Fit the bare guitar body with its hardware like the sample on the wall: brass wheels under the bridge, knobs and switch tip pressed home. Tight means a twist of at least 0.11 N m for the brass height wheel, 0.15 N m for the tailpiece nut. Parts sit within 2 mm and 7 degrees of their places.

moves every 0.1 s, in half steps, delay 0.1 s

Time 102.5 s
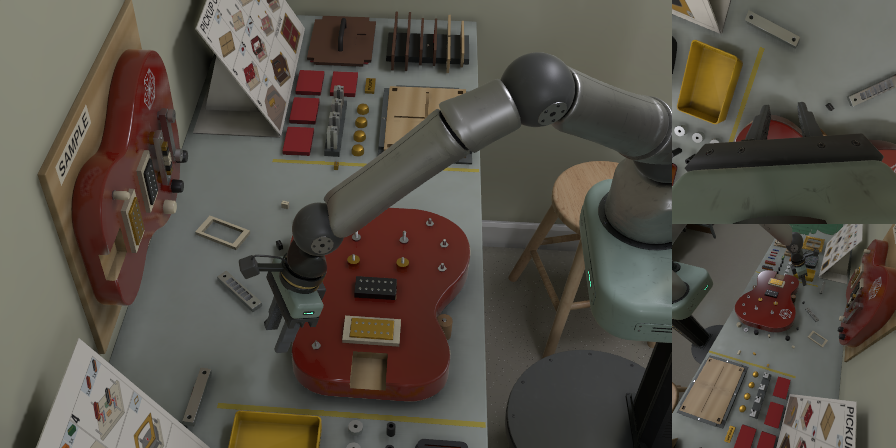C544 R466783472465592484459500591039e562683501

R411522482488472521500
R413522483487470519500
R416524484487472519500
R435530487488478515500
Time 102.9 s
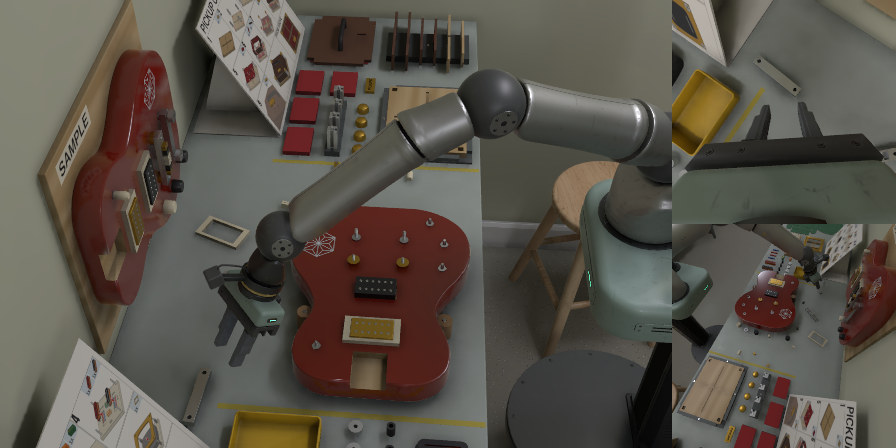C544 R446788469457584468440500580039e549698512

R457534490492486510500
R478522496495494507500
R494508498497498503500
hold
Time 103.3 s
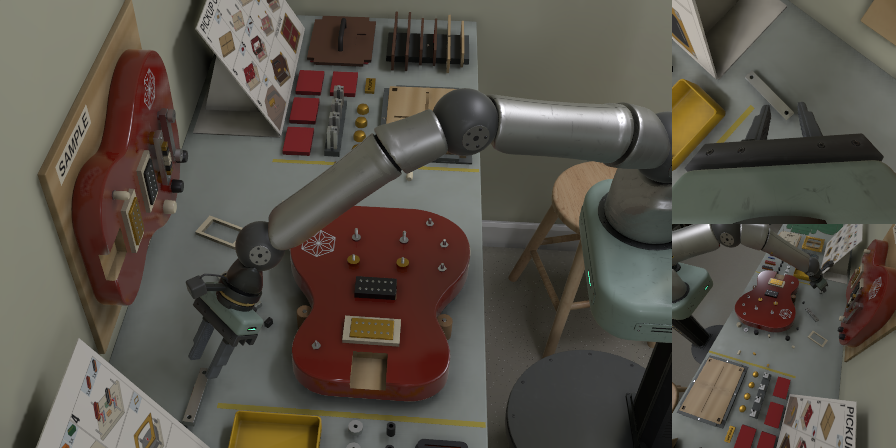C544 R440793467455581462435500576039e544707516

hold
hold
R500500500
R500510500
R500528500
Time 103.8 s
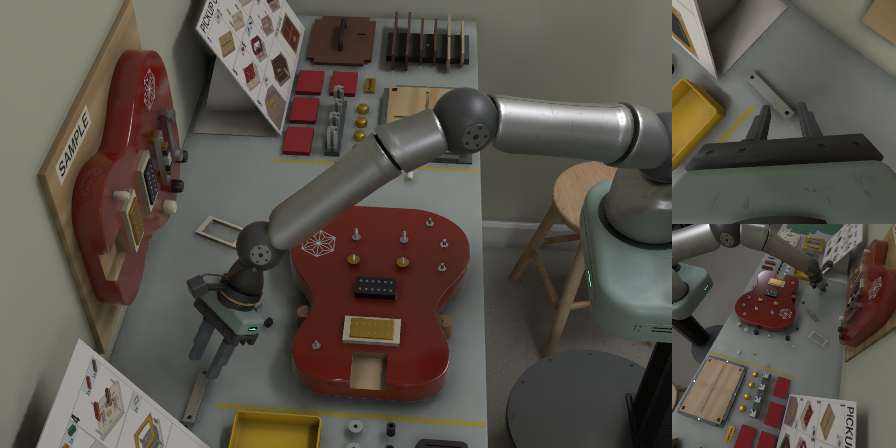C544 R440793467455581462435500576039e544707516

R504534501
R507524505
R509512510
R511506510e504488501
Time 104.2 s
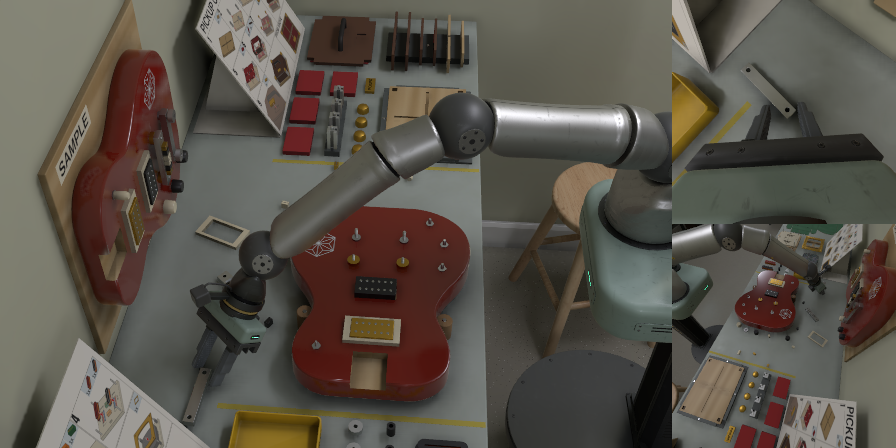C544 R442799468455581462435500576039e543709517

R510502508
hold
hold
hold
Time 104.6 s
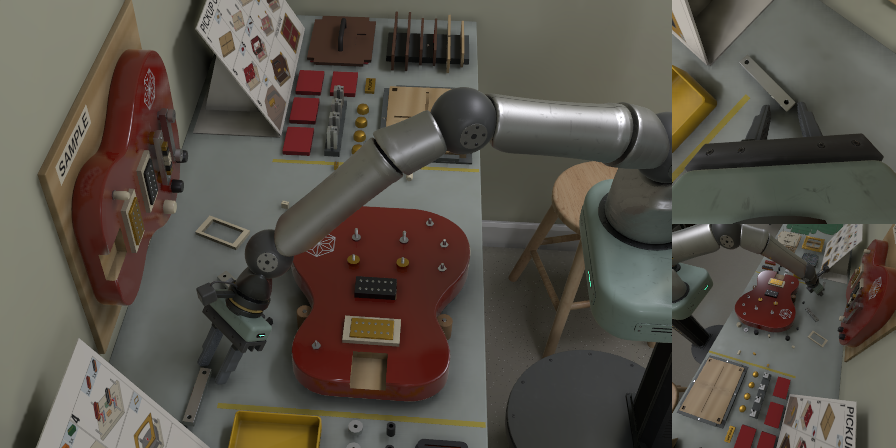C544 R443799469455581462435500576039e544707517

R500500500500500500461
hold
hold
hold
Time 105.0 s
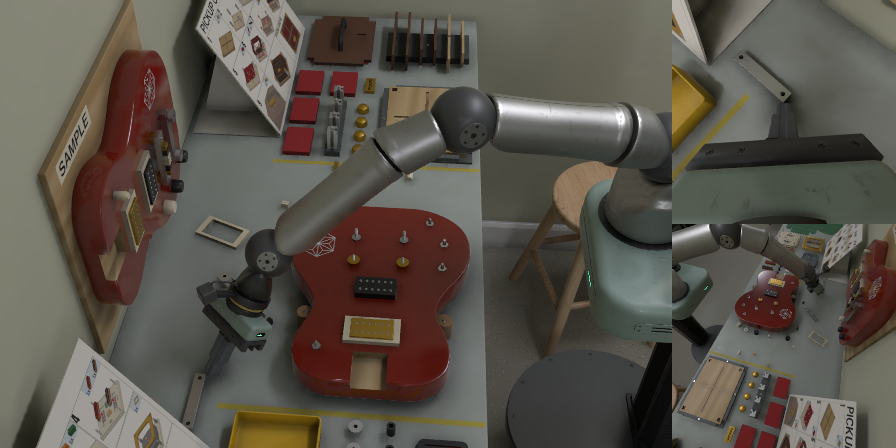C544 R443799469455581462435500576000e544707517

hold
hold
R500500500500500500539
hold
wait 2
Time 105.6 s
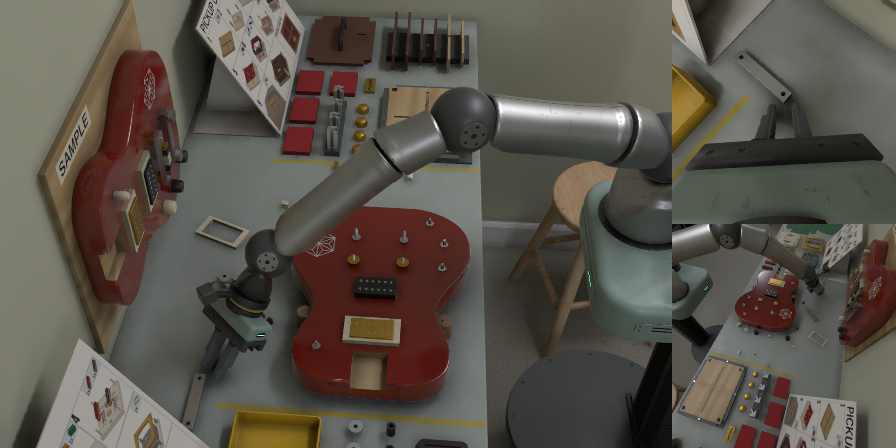C544 R443799469455581462435500576039e544707517

R498500499
R493500495
R489500490
R489490490
